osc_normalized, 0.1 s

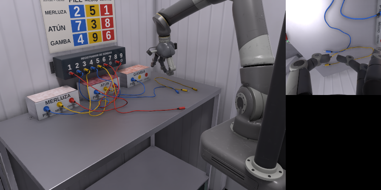R 606 -80 120, 5 -15 -99, 97 -24 9, 16, tips 0 -21 158, 30 122 159, 0 19 160, -30 124 157. Base. Camera -266 682 475, 76 -52 -39, -58 -82 -2

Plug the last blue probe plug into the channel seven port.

[-0.013, -0.027, -0.011, -0.014, 0.010, -0.180, 0.78, 0.000, 0.000, 0.000, 0.000, 0.000, 0.000, 0.000, 0.000, 0.000, 0.000, 0.000, 0.000, 0.000, 0.000, 0.000]
